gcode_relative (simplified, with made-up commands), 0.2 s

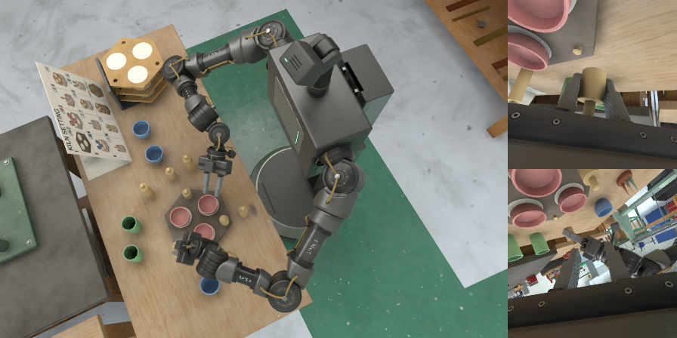R 445 80 197, 46 73 -50, -73 63 25, 36. L 633 198 88, 50 -35 -79, 58 82 0, 33. Base. Camera 420 487 1495, -11 -31 -94, -93 37 -2

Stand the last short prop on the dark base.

T1 G91 G1 X8.6 Y-42.6 Z4.5 A5.7 B1.4 C-5.6 S35.7
T2 G91 G1 X-4.8 Y-21.5 Z-9.6 A0.0 B0.0 C0.0 S0.9
